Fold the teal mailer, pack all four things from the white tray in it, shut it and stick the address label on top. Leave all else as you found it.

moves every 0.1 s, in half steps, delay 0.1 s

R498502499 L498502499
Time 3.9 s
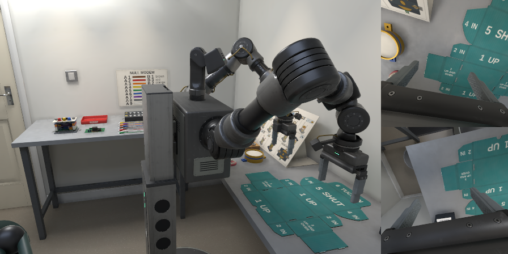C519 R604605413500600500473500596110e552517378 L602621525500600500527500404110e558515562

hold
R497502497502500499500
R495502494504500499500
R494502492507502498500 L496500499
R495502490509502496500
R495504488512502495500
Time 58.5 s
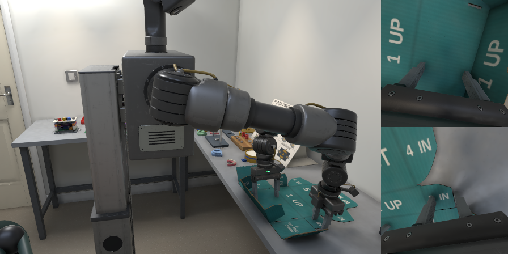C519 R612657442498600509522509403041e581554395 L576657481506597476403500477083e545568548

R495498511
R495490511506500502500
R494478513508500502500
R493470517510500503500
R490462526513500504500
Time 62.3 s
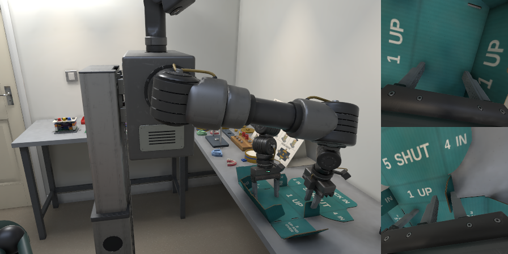C519 R610647456497599516523516404025e581550401 L576657481506597476403500477083e545568548

R524522488473498494497
R515514492483500495500
R506506493492500498497
hold
R499504496500500500497
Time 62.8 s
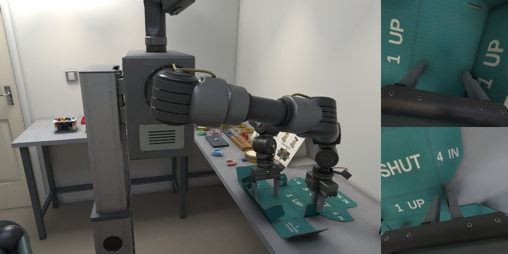C519 R615651454500600500524500403019e579551413 L576657481506597476403500477083e545568548

hold
R499504498500500500497
hold
R499502498500500500497
hold
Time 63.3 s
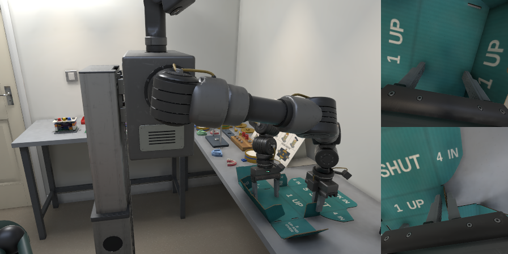C519 R615651454500600500524500403010e579551413 L576657481506597476403500477083e545568548

R499504498500500500497
R499504496
R499504498500500500497
hold
hold
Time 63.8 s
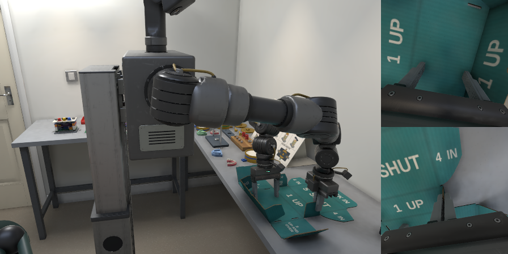C519 R615651454501600500524500403002e579551413 L576657481506597476403500477083e545568548

hold
R496502499
R490496497502500499507
R482486497504500495500
R469476493504500493500e515476463
R460472493504500495500
